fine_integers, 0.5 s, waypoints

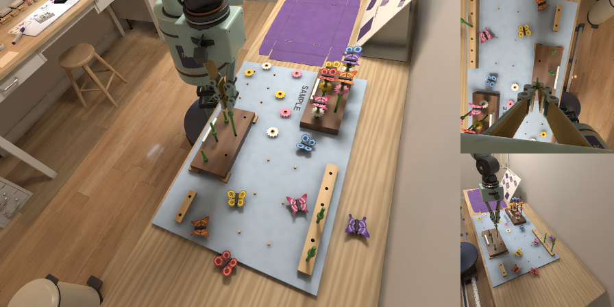R 601 227 1024, 0 0 -100, -33 -94 0, 7. Base. Camera 1092 349 1531, -53 -17 -83, -7 99 -15
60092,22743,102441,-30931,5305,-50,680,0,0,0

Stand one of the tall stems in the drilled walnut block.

60012,22835,101891,-30937,5314,-51,663,-6,3,0
